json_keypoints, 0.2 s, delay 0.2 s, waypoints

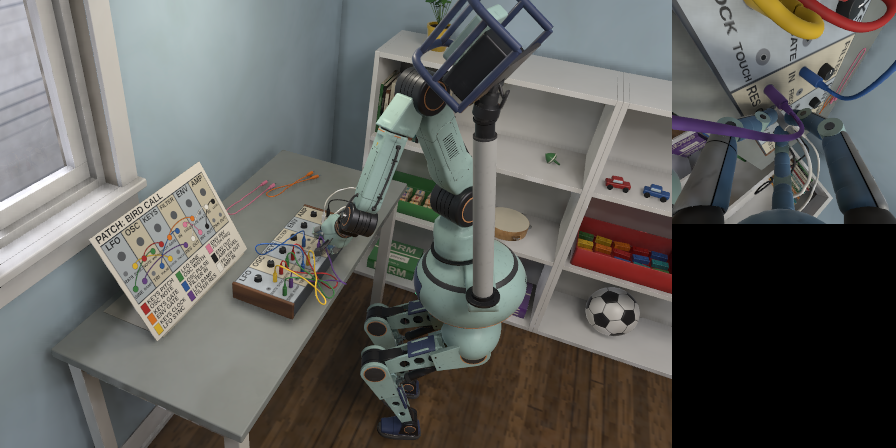R 331 62 826, 39 -59 -71, 40 -59 70, 11, tips 0 -17 148, 11 3 146, -11 3 147. Base. Camera 207 1336 1787, 6 -81 -58, -99 -12 7
{"arm": {"points": [283.5, 131.8, 911.0, 324.5, 70.6, 815.0, 336.7, 52.4, 836.9], "thumb": [0.0, -17.4, 148.1], "index": [10.8, 3.1, 146.4], "middle": [-11.5, 3.2, 146.6]}, "base": [0.0, 0.0, 0.000]}

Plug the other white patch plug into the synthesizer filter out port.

{"arm": {"points": [284.2, 130.7, 909.2, 327.0, 67.1, 816.3, 335.1, 55.3, 830.3], "thumb": [0.0, -15.8, 147.6], "index": [-5.0, -1.9, 137.6], "middle": [4.4, -1.0, 138.5]}, "base": [0.4, 0.4, 0.000]}
